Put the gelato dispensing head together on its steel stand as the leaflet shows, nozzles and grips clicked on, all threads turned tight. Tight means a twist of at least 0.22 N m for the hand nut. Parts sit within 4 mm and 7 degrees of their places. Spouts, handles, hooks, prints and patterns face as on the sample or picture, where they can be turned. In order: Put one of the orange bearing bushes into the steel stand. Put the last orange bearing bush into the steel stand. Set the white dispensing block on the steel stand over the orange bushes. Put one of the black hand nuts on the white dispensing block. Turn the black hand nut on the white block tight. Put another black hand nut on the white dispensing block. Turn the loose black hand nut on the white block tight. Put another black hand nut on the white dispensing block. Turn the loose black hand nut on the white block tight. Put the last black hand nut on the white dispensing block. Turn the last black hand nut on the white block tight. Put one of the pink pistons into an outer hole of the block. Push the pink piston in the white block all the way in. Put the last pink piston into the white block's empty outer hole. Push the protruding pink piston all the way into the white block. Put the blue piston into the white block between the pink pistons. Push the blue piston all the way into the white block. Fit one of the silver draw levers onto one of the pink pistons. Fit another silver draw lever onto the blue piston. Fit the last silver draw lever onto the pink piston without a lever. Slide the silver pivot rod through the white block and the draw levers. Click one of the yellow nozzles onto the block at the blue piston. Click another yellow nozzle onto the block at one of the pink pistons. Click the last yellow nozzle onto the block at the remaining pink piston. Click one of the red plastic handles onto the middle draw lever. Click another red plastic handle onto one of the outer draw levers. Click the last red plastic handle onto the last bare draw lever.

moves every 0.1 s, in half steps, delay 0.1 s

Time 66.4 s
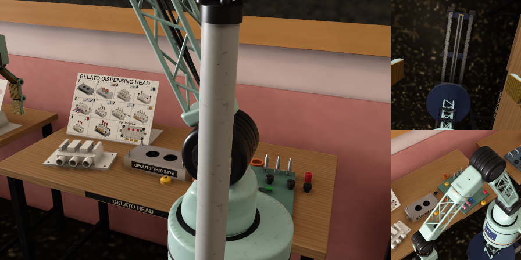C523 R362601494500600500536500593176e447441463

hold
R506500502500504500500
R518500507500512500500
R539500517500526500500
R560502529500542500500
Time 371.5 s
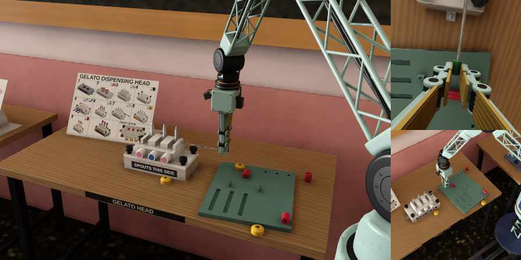C523 R530656580501600500538500593014e557477514

R490500505
R490500505
R492498505
R492498503
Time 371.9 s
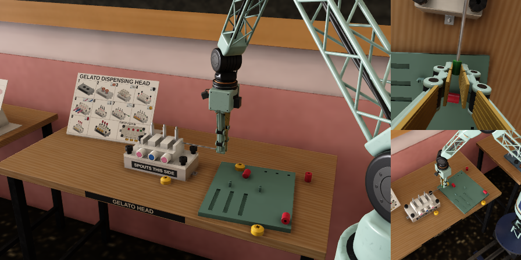C523 R528656581501600500538500593014e556478514

R492500501
hold
hold
hold
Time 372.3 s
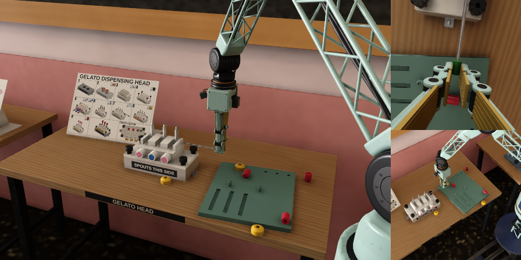C523 R527656581501600500538500593014e556479514

R492500505
R481500509
R473500510
R471500512
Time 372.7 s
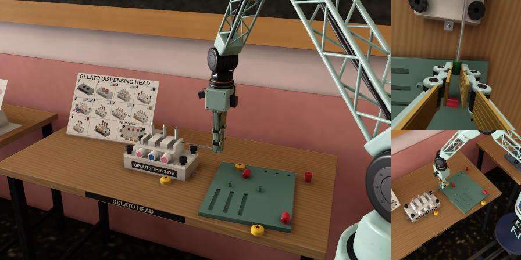C523 R524656583501600499538500593014e554480515

R469500512
R469500514
R469500512
R469500514
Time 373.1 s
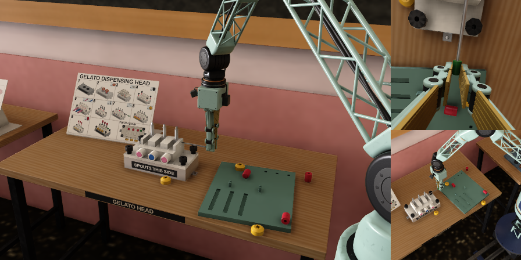C523 R517656585501600499538500593014e550483515

R469500514
R469500514
R471500512
R469500512
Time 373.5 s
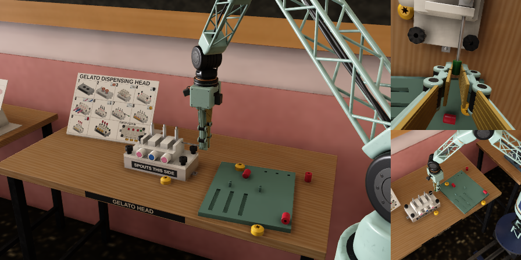C523 R510656588501600499538500593014e546485516

R469500512
R469500512
R469500514
R469500514
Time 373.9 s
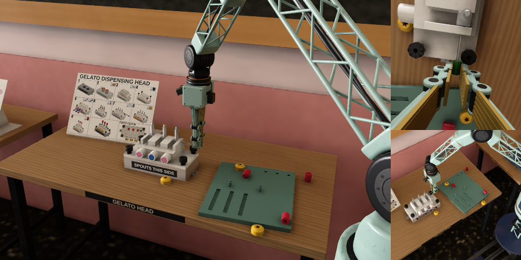C523 R504656591501600499538500593014e543489517

R469500514
R471502512
R473500510
R477500508
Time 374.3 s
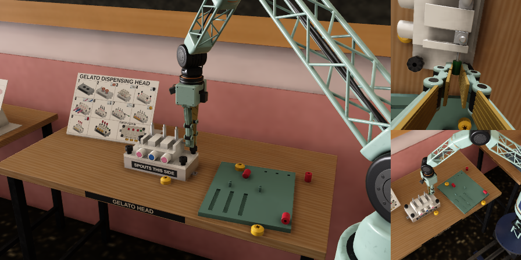C523 R497656593501600499538500593014e539492518

hold
R496500502
hold
hold
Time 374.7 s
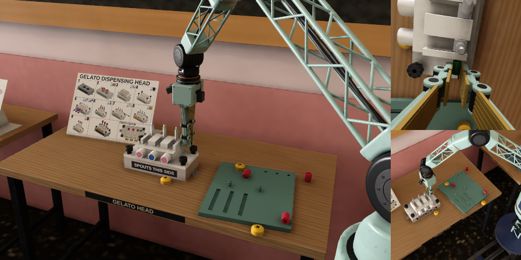C523 R496656594501600500538500593014e538492518

hold
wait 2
R496500502
R494500504
R492500503
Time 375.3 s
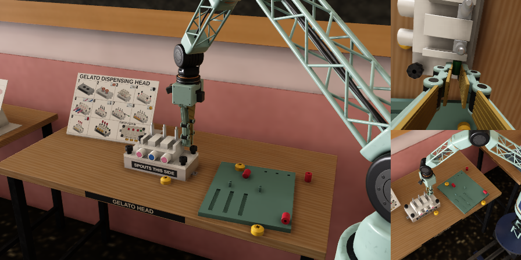C523 R495656594501600500538500593014e538493518

hold
hold
R498500502500500500510
R498500502500500500509
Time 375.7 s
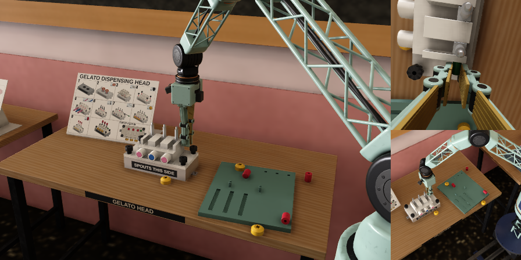C523 R495656594501600499538500593014e538493518

hold
hold
hold
R500490500
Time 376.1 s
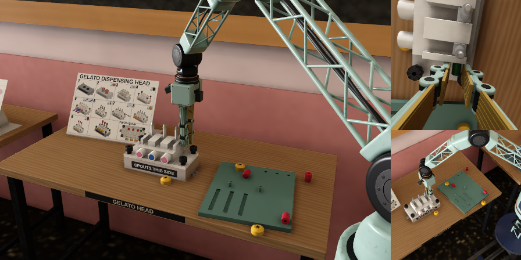C523 R494656595501600500538500593023e538493518

R500476500
R504464498500504500500
R514460499500510500505
R535476495500522500500
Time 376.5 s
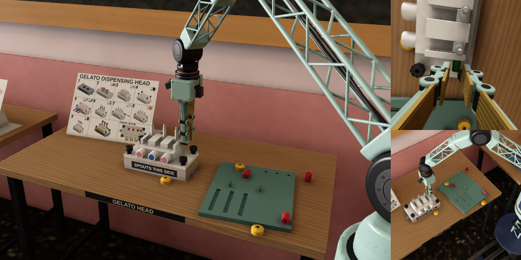C523 R495649594501600500541500591023e540489516

R557496490500536500511
R579512488500550500500
R593514485498562500506
R602518484498566500500
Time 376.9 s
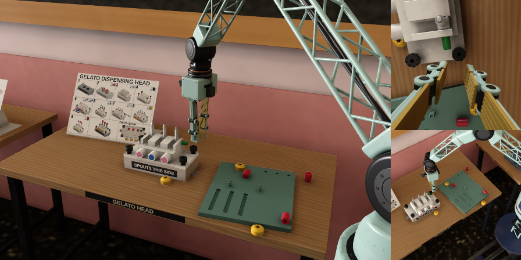C523 R511650592500600500571500571041e549483516

R601518486498566500506
R602516484500566498500
R602518484498566498505
R595518485498562498500
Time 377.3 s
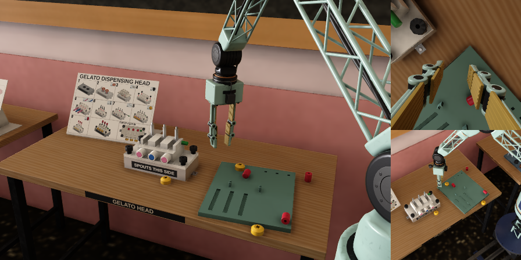C523 R533654588499600500596501528053e561479517

R583516488498554498500
R559526488498538496500
R535540493498522496500
R514540499500510496500
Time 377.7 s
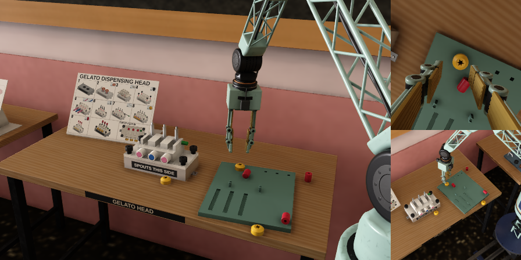C523 R547660586499600500600501497052e568480520

R504528500
R500514498
hold
R500500500500500500500
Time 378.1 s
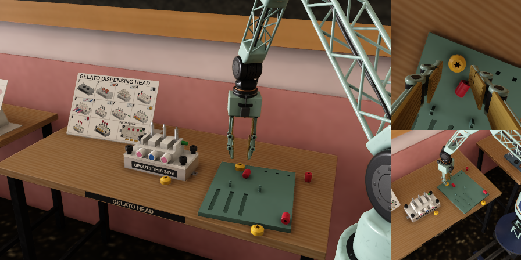C523 R548664586500600500600500496052e567482522

hold
hold
R502512502
R504526504
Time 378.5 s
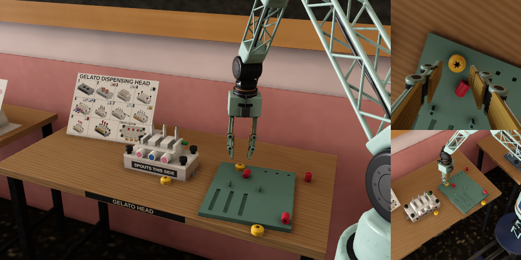C523 R548665586500600500600500496052e567483523

R504546506
R502552504
R500546502
R500528500
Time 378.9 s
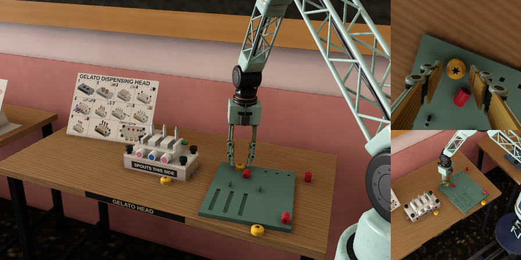C523 R548674587500600499600500496052e566488527

R500512498
hold
hold
R500498500500500500477
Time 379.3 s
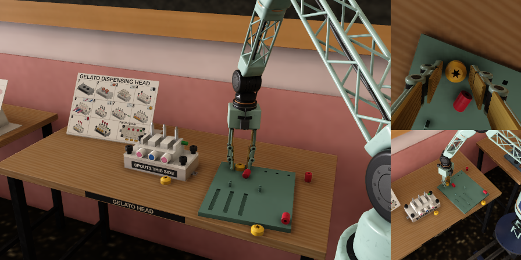C523 R548676587500600500600500496052e566491528

hold
hold
hold
hold
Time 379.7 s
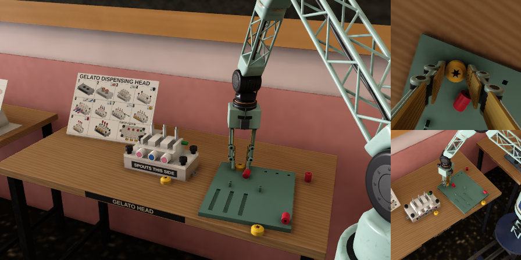C523 R548676587500600500600500496039e566491528

hold
hold
hold
hold
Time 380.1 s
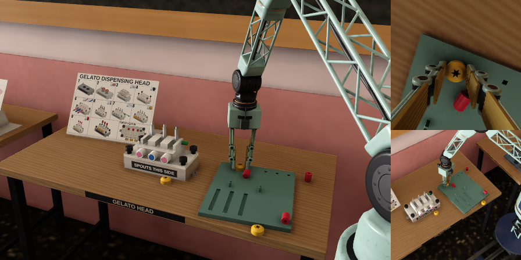C523 R548676587500600500600500496038e566491528

hold
R500488500
R498472500
R496446498500498498500
R488428495498494496500
R469412490497488490500
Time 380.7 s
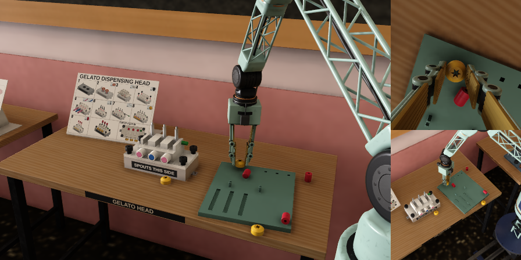C523 R547668587501600500600499497038e566484523

R445412484497480482500
R421424480498470470500
R410442475501466462500
R408458475503466458500
